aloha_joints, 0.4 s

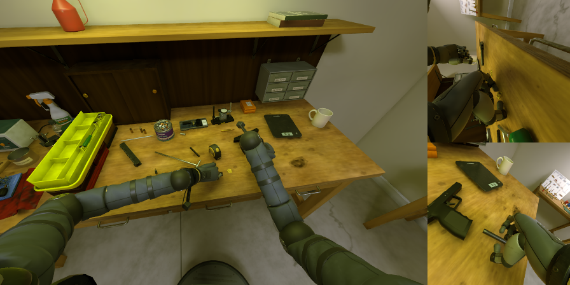R joints 28 1 -23 91 -26 -106 80, 583 -181 52, 13 5 -99, 42 -91 1, 16, tips 17 26 106, 17 69 108, 6 43 74, -10 40 66, -21 39 60. L joints 41 37 -76 106 15 -36 -15, 525 43 1, 69 6 -72, -9 100 0, 13, tips 17 -27 106, 17 -66 107, 7 -43 70, -9 -41 62, -22 -40 56. Torso joints 802. Head 3 46. Camera 130 4 615, 69 4 -72, 5 -100 0
[0.717, 0.652, -1.329, 1.851, 0.254, -0.634, -0.265, 0.13, 0.017, -0.027, 0.106, 0.017, -0.066, 0.107, 0.007, -0.043, 0.070, -0.009, -0.041, 0.062, -0.022, -0.040, 0.056, 0.495, 0.025, -0.409, 1.595, -0.450, -1.844, 1.391, 0.16, 0.017, 0.026, 0.106, 0.017, 0.069, 0.108, 0.006, 0.043, 0.074, -0.010, 0.040, 0.066, -0.021, 0.039, 0.060, 0.802, 0.054, 0.804]

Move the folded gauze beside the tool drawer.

[0.717, 0.652, -1.329, 1.849, 0.253, -0.634, -0.265, 0.09, 0.018, -0.031, 0.105, 0.018, -0.063, 0.106, 0.007, -0.044, 0.073, -0.010, -0.041, 0.064, -0.021, -0.040, 0.058, 0.496, 0.025, -0.409, 1.594, -0.450, -1.843, 1.391, 0.16, 0.017, 0.025, 0.106, 0.017, 0.069, 0.108, 0.006, 0.044, 0.074, -0.010, 0.040, 0.066, -0.021, 0.039, 0.060, 0.802, 0.055, 0.804]
